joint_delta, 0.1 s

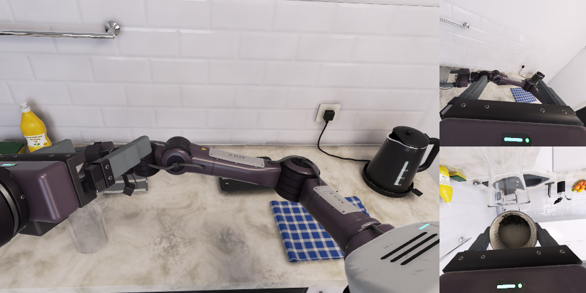R joints 78 29 -71 73 -18 -4 77, 774 5 303, 74 65 -18, -66 75 2, 88. L joints 100 49 -35 106 -68 26 -55, 436 53 592, 31 -91 -27, -87 -39 32, 110. Torso joints 779. Camera 147 181 843, 49 -60 -64, -74 -67 5

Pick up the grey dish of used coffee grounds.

R472508506512556510480479
